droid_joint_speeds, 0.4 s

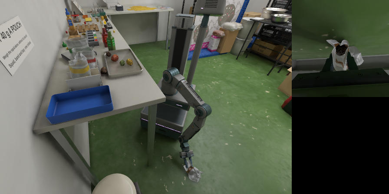R joints -60 103 -14 89 16 -61 18, 458 346 48, 68 47 -57, -59 81 -3, 32. Torso joints 84. Base. Camera 1029 191 1236, -69 -30 -66, -40 92 0

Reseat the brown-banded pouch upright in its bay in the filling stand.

[0.01, -0.12, 0.02, 0.18, 0.02, -0.22, 0.07, 0.71, 0.000, 0.000, 0.000, 0.000]
